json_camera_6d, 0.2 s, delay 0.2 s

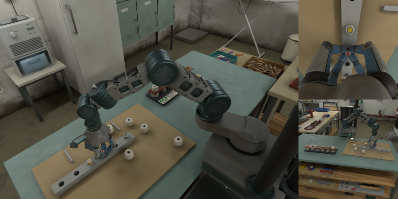R -204 225 859, 5 77 64, -2 -64 77, 15, tips 0 -18 155, 17 0 155, 0 16 154, -17 0 155. Base. Camera 771, -4 -77 -64
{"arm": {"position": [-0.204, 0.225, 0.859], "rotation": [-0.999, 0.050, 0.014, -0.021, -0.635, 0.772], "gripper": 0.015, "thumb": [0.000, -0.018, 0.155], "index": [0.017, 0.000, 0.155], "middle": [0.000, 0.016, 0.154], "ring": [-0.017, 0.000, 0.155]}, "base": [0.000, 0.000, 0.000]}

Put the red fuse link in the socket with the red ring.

{"arm": {"position": [-0.205, 0.184, 0.828], "rotation": [-0.999, 0.050, 0.014, -0.021, -0.635, 0.772], "gripper": 0.000, "thumb": [0.000, -0.013, 0.152], "index": [0.007, 0.000, 0.150], "middle": [0.000, 0.007, 0.149], "ring": [-0.007, 0.000, 0.150]}, "base": [0.000, 0.000, 0.000]}
